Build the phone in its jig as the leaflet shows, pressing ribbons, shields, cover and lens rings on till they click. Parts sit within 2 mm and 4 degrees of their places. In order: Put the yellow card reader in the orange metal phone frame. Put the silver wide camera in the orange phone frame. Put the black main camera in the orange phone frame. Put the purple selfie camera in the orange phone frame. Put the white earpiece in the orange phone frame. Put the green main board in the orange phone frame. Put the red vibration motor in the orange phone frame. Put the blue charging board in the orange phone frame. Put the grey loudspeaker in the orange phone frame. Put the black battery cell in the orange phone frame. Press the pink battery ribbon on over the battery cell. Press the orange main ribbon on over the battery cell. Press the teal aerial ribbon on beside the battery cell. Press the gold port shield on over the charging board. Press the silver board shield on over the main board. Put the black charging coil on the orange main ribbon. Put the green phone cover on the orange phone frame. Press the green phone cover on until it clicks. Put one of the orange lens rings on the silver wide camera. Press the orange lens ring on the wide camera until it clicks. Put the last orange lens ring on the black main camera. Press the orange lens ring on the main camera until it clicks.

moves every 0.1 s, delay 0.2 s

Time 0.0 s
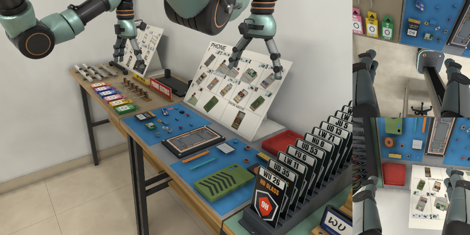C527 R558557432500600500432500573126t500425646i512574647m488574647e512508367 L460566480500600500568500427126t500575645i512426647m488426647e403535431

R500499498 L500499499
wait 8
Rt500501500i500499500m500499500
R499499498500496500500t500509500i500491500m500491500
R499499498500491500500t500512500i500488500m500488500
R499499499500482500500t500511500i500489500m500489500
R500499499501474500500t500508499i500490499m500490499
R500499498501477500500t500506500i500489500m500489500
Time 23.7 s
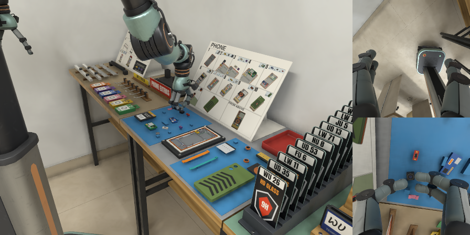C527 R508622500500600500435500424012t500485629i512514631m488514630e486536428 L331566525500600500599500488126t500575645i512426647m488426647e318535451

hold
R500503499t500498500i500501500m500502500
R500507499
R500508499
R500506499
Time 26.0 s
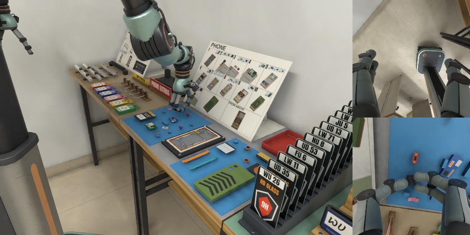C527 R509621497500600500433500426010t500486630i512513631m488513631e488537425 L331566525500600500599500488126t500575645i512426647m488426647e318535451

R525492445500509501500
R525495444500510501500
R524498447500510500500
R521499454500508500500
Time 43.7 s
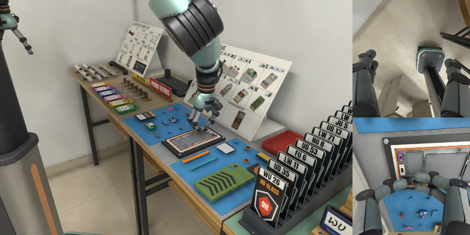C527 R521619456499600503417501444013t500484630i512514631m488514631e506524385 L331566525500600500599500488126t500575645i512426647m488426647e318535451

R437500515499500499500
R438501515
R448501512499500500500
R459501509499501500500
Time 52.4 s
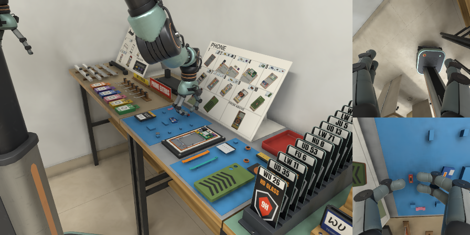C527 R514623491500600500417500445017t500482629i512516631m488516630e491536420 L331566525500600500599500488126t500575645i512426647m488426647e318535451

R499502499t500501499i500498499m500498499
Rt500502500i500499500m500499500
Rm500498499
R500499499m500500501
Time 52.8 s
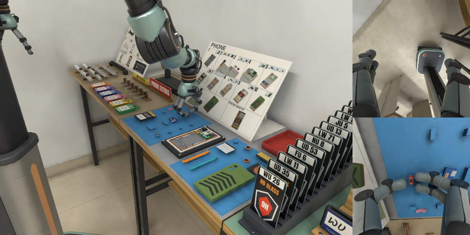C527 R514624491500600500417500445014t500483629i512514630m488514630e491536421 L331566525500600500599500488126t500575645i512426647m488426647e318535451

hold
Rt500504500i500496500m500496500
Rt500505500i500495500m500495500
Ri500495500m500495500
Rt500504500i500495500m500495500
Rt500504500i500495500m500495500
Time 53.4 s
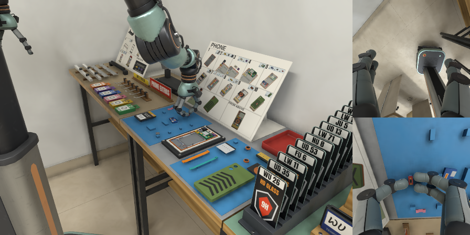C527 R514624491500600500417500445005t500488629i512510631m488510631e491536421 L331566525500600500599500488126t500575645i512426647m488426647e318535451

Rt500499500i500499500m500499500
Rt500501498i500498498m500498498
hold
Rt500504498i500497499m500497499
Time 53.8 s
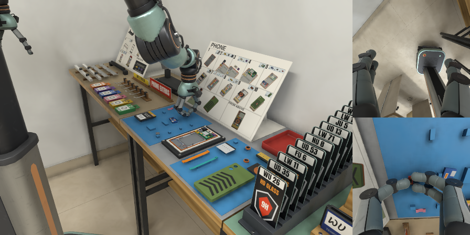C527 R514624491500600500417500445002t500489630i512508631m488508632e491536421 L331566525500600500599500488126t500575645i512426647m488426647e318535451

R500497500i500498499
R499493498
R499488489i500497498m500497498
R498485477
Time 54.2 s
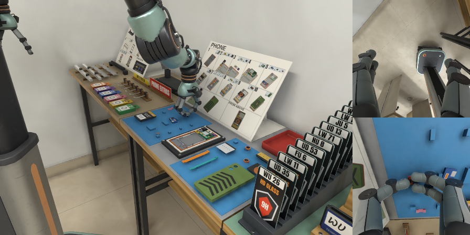C527 R514624491500600500417500445002t500489630i512508631m488508632e491536420 L331566525500600500599500488126t500575645i512426647m488426647e318535451

R497487458
R496491443
R495494433500499500500
R494496429
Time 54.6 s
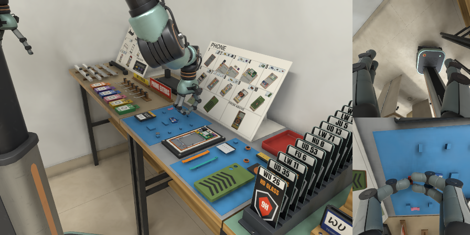C527 R513619480500600500417500445002t500489630i512508631m488508631e496535402 L331566525500600500599500488126t500575645i512426647m488426647e318535451

R493499428
R494500433
R495501441
R496502453
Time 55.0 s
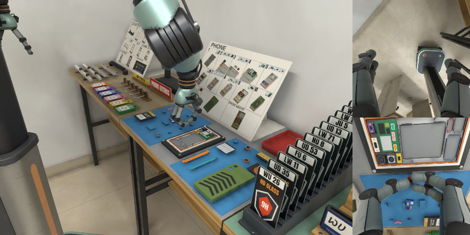C527 R511618451500600500417501444002t500489630i512508631m488508631e504522377 L331566525500600500599500488126t500575645i512426647m488426647e318535451

R497503466
R498503477
R499503487
R499502494
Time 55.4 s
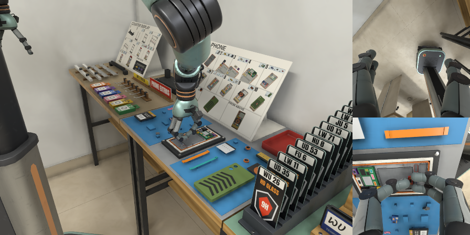C527 R509619434500600500417500444002t500489630i512508631m488508631e507514368 L331566525500600500599500488126t500575645i512426647m488426647e318534451

hold
hold
hold
R500503499
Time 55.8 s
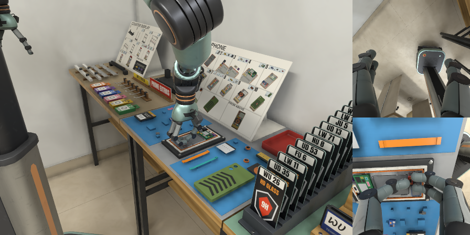C527 R509620432500600500417500444002t500489630i512508631m488508631e507514368 L331566525500600500599500488126t500575645i512426647m488426647e318534451

R500506498501500501500
R499507498
R499506498501500500500
R500504499
R500502500501500500500
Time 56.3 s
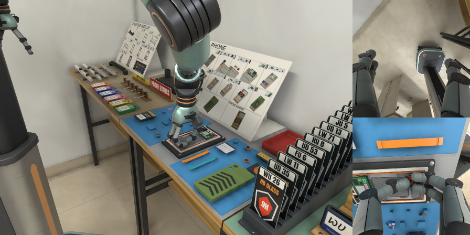C527 R509622431499600501417500444002t500489630i512508631m488508631e505515368 L331566525500600500599500488126t500575645i512426647m488426647e318535451

R500501499
hold
hold
Rt500502499i500499499m500499499
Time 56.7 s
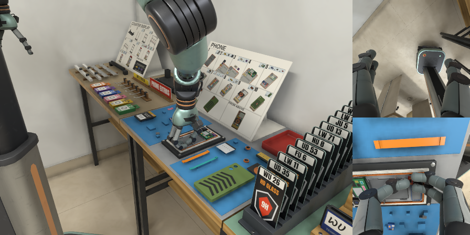C527 R509623431499600502417500444002t500489630i512508631m488508631e505516368 L331566525500600500599500488126t500575645i512426647m488426647e318534451

Rt500500499i500499500m500499500
Rt500498500i500502500m500502500
Rt500497500i500503500m500503500
Rt500495500i500506500m500507500
Rt500497500m500505500
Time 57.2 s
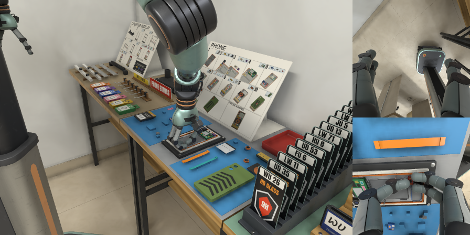C527 R509623431499600502417500444004t500488630i512509631m488509631e505516368 L331566525500600500599500488126t500575645i512426647m488426647e318535451

Rt500499500
hold
R499498500
R499496500
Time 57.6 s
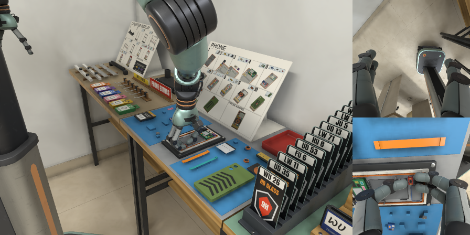C527 R509623431499600502417500444012t500485630i512514631m488514631e505516368 L331566525500600500599500488126t500575645i512426647m488426647e318534451

R499494503500504500500
R498493510500511500500
R496493520500521500500
R494495529499529500500
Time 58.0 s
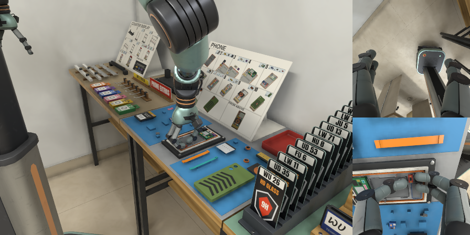C527 R509621433499600502413500450012t500485630i512514631m488514631e505516368 L331566525500600500599500488126t500575645i512426647m488426647e318534451

R492497535499535500500
R492498538500538500500
R491498539500540500500
R491499539500540500500
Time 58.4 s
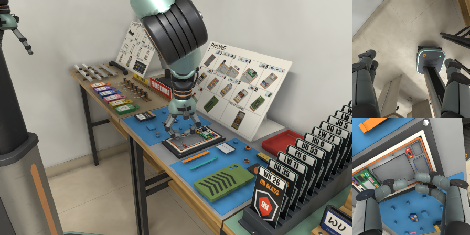C527 R506620447500600501400500494012t500485630i512514631m488514631e500525376 L331566525500600500599500488126t500575645i512426647m488426647e318535451

R492500537500539500500
R492500539500540500500
R492500538499539500500
R492500539500539500500
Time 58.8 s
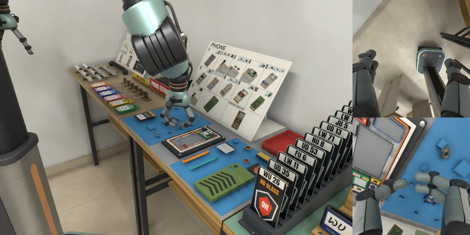C527 R503620463500600501413500549012t500485630i512514631m488514631e492534389 L331566525500600500599500488126t500575645i512426647m488426647e318535451

R493501535500536500500
R494502529500530500500
R495502521500523500500
R496502515500516500500
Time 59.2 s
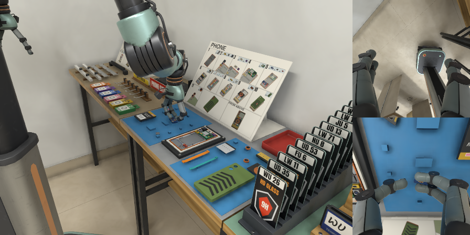C527 R500621478500600500448500585012t500485630i512514631m488514631e486539403 L331566525500600500599500488126t500575645i512426647m488426647e318535451

R498502508500509500500
R499502504500504500500
R500502501
hold
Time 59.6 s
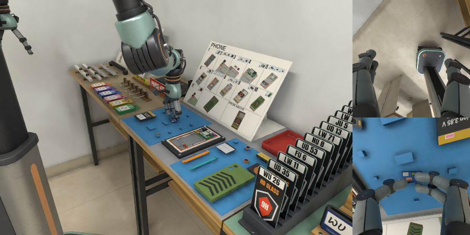C527 R499622482500600500462500592012t500485630i512514631m488514631e484540408 L331566525500600500599500488126t500575645i512426647m488426647e318535451

R500500499501500500500
hold
hold
Rt500493500i500507500m500507500
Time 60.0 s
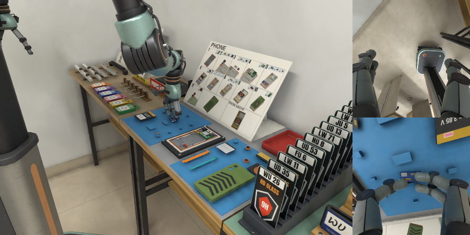C527 R499623483500600500462500593012t500485630i512514631m488514631e484540408 L331566525500600500599500488126t500575645i512426647m488426647e318535451

R500500498t500486500i500514500m500514499
R500501498t500487500
hold
R500501499m500504500
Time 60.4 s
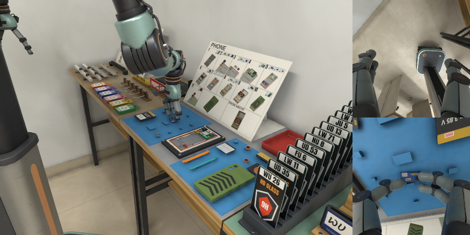C527 R499623482500600500462500593034t500474630i512525631m488525631e484540408 L331566525500600500599500488126t500575645i512426647m488426647e318535451

hold
R500501500
R500501500
R500502499
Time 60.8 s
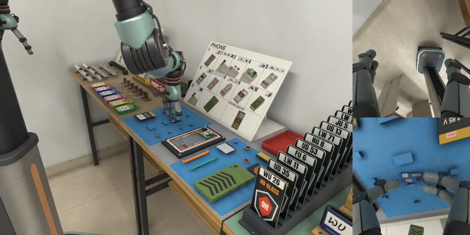C527 R499624482500600500462500593041t500470630i512528631m488528631e484540408 L331566525500600500599500488126t500575645i512426647m488426647e318535451

R500503499
R500503499
R500503499
R500503499
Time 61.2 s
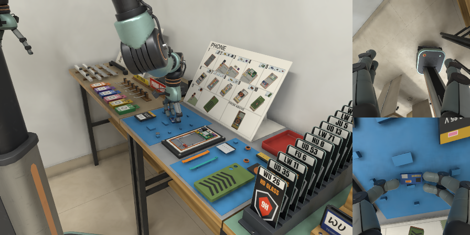C527 R499625482500600500462500592041t500470630i512528631m488528631e483540409 L331566525500600500599500488126t500575645i512426647m488426647e318535451

R500502499
hold
R499500499
hold
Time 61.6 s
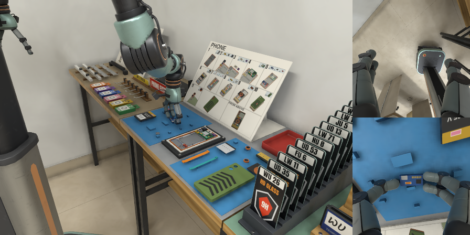C527 R499626482500600500462500592041t500470630i512528631m488528631e483540409 L331566525500600500599500488126t500575645i512426647m488426647e318535451

hold
Rt500507500i500495500m500496500
Rt500508500m500495500
Ri500495500m500495500
Rt500501499i500498499m500499500
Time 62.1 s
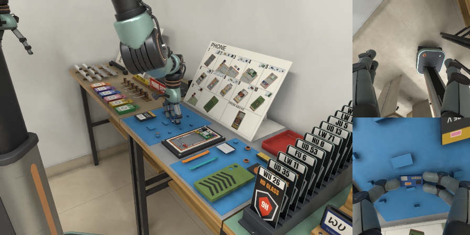C527 R499626482500600500462500592036t500473630i512526631m488526631e483540409 L331566525500600500599500488126t500575645i512426647m488426647e318535451

Rt500502497i500498498m500499499
hold
R500499499i500498499
R500497499t500503499
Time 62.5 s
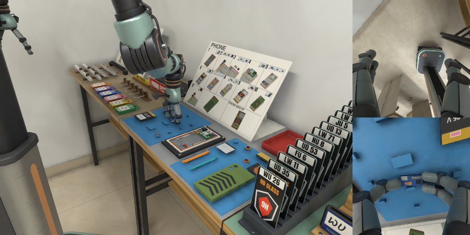C527 R499626482500600500462500593036t500473629i512526630m488526630e483540409 L331566525500600500599500488126t500575645i512426647m488426647e318535451

R501493498
R501487491500499500500
R502482480500498500500
R503483461500495500500
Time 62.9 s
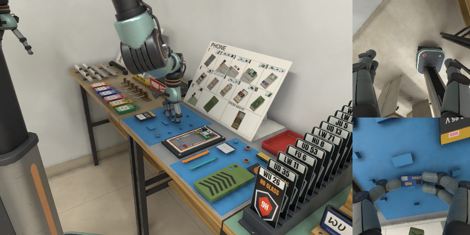C527 R499624481500600500462500592036t500474629i512526631m488526630e484540407 L331566525500600500599500488126t500575645i512426647m488426647e318535451

R504487442500493500500
R504492433500491500500
R505496431500491500500
R504499441500492500500
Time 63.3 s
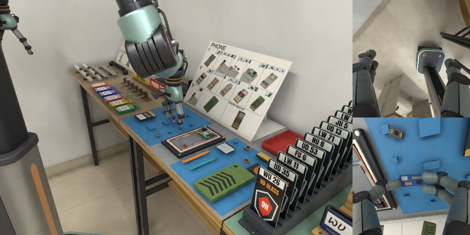C527 R501619461500600500453500589036t500474629i512526631m488526630e492533386 L331566525500600500599500488126t500575645i512426647m488426647e318535451

R503500452500494501500
R502501466500496501500
R502502477499497500500
R501503487
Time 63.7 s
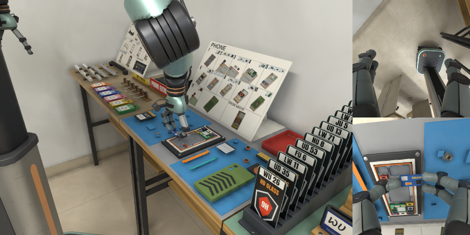C527 R502619441500600501446499584036t500474629i512526631m488526630e500522371 L331566525500600500599500488126t500575645i512426647m488426647e318534451

R500502494500499500500
hold
hold
R500500499
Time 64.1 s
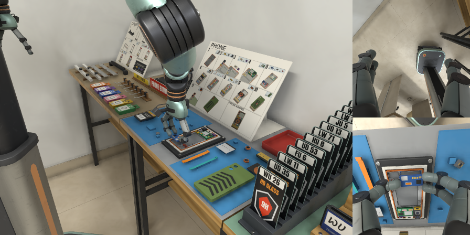C527 R502620437500600500444500583036t500474629i512526631m488526630e500520369 L331566525500600500599500488126t500575645i512426647m488426647e318534451

hold
hold
R500503498502501500500
R500506497503501500500
R500507497503501500500
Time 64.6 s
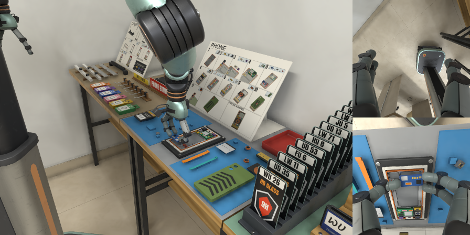C527 R502620437500600500444500583036t500474629i512526631m488526630e500520369 L331566525500600500599500488126t500575645i512426647m488426647e318535451

R500505499
R500504499
R500503500
hold
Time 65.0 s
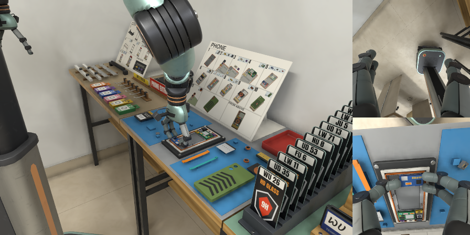C527 R503623437500600503445497584036t500474629i512526631m488526630e499521368 L331566525500600500599500488126t500575645i512426647m488426647e318534451

hold
hold
Rt500501500i500498500
Ri500499500m500499500
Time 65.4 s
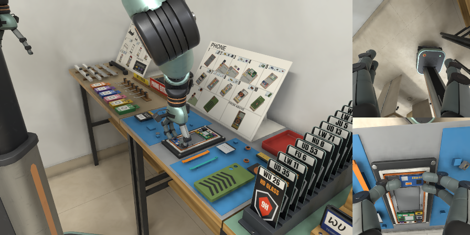C527 R503623437500600504445497584036t500474629i512526631m488526630e498521368 L331566525500600500599500488126t500575645i512426647m488426647e318535451

Rt500499500i500501500m500501500
R500498499t500498500i500502500m500502500
R500496499
R499494499t500498500m500501500
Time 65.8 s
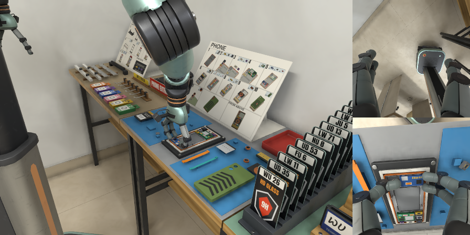C527 R503623437500600504445497584036t500473629i512527631m488527630e498521368 L331566525500600500599500488126t500575645i512426647m488426647e318535451

R499494499
hold
R500498500
hold
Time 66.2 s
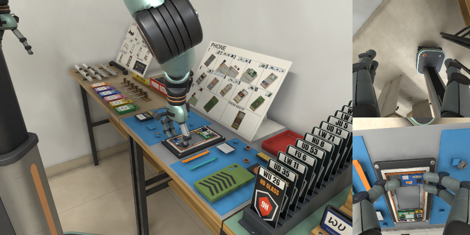C527 R502621437500600504445497584040t500471629i512528631m488528631e500520368 L331566525500600500599500488126t500575645i512426647m488426647e318535451

hold
R499497500500498500500t500505500i500496500m500496500
R497496502498495499500t500513500i500488500m500488500
R493496508494488499500i500488500m500488500
R488497514491480500500t500498500i500500499m500500499
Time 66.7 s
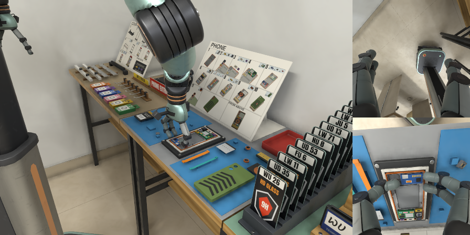C527 R502621437500600503444497583036t500474629i512526631m488526631e499520368 L331566525500600500599500488126t500575645i512426647m488426647e318534451

R484498519487473501500t500498499i500500499m500500499
R481499521485469501500t500499500i500496500m500496500
R480500522484468503500t500503500i500496500m500496500
R480500522484468505500t500505500i500496500m500496500
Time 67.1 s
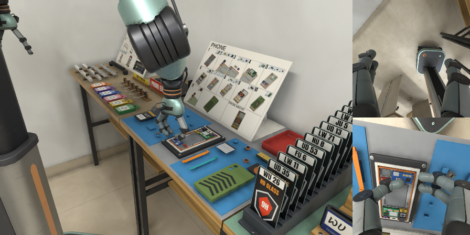C527 R497620443501599489421508561025t500478629i512520630m488520630e489532379 L331566525500600500599500488126t500575645i512426647m488426647e318535451

R481501521484469507500t500501500i500499500m500500501
R482501520484470508500t500502499i500498499m500499499
R485502516487475508500t500499500i500500501m500500501
R489502513490481507500t500501499i500498499m500498499
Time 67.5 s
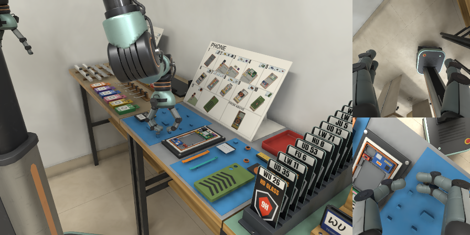C527 R489621452503595468402510518017t500482629i512516630m488516631e476541398 L331566525500600500599500488126t500575645i512426647m488426647e318535451

R492502508493487505500t500502501i500499501m500498501
R495501505495491503500t500502500i500499500m500499500
R497502502497495502500t500502501
R499502500
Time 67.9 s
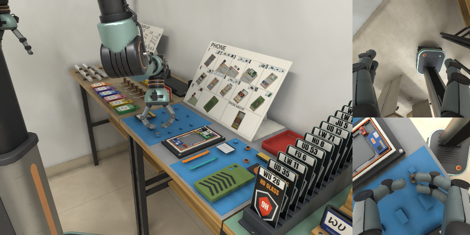C527 R485621456505590456400502493015t500483629i512515630m488515631e470543408 L331566525500600500599500488126t500575645i512426647m488426647e318535451

hold
hold
hold
hold
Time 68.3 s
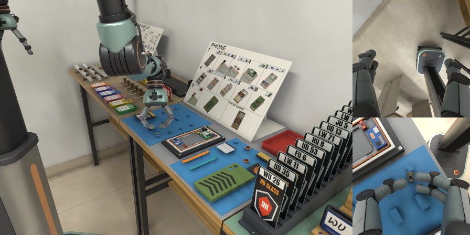C527 R485622457505589454401500490013t500485630i512515630m488515631e470543410 L331566525500600500599500488126t500575645i512426647m488426647e318535451

R500502497501500500500
R500505496
R501507495502500500500
R501506496
R501504496
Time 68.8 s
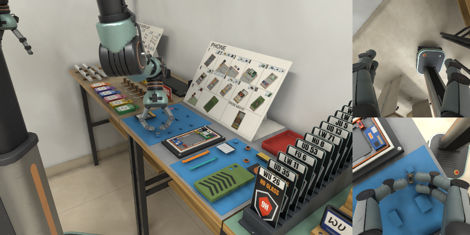C527 R485624456505589456401500490013t500485630i512515630m488515631e470543409 L331566525500600500599500488126t500575645i512426647m488426647e318535451

R500502498
hold
hold
hold
